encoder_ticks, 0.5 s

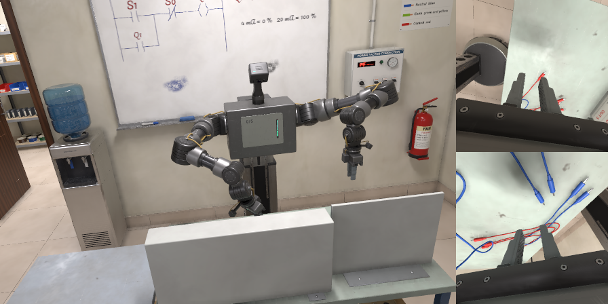R joints 95 23 -111 92 -54 28 40, 496 -93 115, -29 39 -88, -83 -55 3, 28. L joints 126 55 -123 131 -75 13 72, 400 360 212, 0 0 -100, 100 0 0, 24. Torso joints 738. Base. Camera 1724 -261 960, -92 4 -39, 8 99 -9
3130,2312,787,3092,1429,2369,2503,28,3478,2673,645,3542,1197,2195,2870,24,738,0,0,2048

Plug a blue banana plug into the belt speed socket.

3104,2258,685,3048,1457,2406,2268,28,3477,2672,645,3543,1198,2194,2872,24,738,0,0,2048
